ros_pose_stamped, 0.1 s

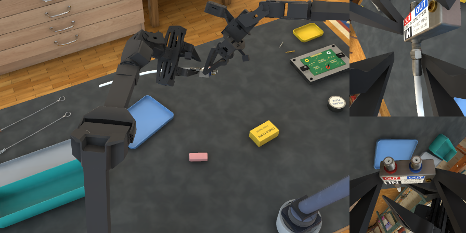R 402 13 207, 11 70 -70, -59 62 53, 54. L 440 31 191, -4 -71 -70, -57 59 -57, 30. Camera -284 455 1007, 57 -28 -77, -48 -88 -4
right_pose: {position: {x: 0.4022, y: 0.0132, z: 0.2074}, orientation: {x: -0.267, y: 0.883, z: 0.348, w: 0.166}}
right_gripper: {position: 0.0540}
left_pose: {position: {x: 0.4404, y: 0.0314, z: 0.1908}, orientation: {x: 0.268, y: -0.883, z: 0.362, w: 0.131}}
left_gripper: {position: 0.0304}

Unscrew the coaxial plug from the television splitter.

right_pose: {position: {x: 0.4030, y: 0.0093, z: 0.2070}, orientation: {x: -0.220, y: 0.866, z: 0.432, w: 0.119}}
right_gripper: {position: 0.0440}
left_pose: {position: {x: 0.4352, y: 0.0332, z: 0.1898}, orientation: {x: 0.238, y: -0.860, z: 0.443, w: 0.085}}
